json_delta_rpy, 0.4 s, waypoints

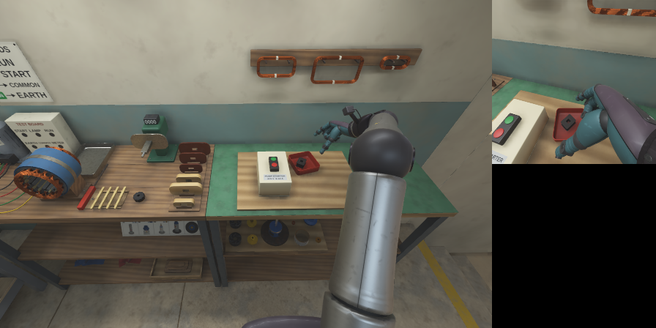R 729 -91 193, -2 57 -82, 100 4 0, 66, tips 15 -8 124, 15 102 125, 6 43 74, -10 40 66, -21 39 60. Camera 26 157 730, 72 4 -69, 6 -100 0

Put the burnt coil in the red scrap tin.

{"arm": {"position": {"x": -3.0, "y": -1.7, "z": 5.1}, "rotation": {"roll": 0.9, "pitch": -0.1, "yaw": 1.8}, "thumb": {"thumb_x": 0.0, "thumb_y": -0.2, "thumb_z": 0.2}, "index": {"index_x": 0.1, "index_y": -0.4, "index_z": 0.4}, "middle": {"middle_x": 0.0, "middle_y": 0.0, "middle_z": 0.1}, "ring": {"ring_x": -0.1, "ring_y": 0.0, "ring_z": 0.1}, "little": {"little_x": 0.1, "little_y": 0.3, "little_z": -0.2}}}
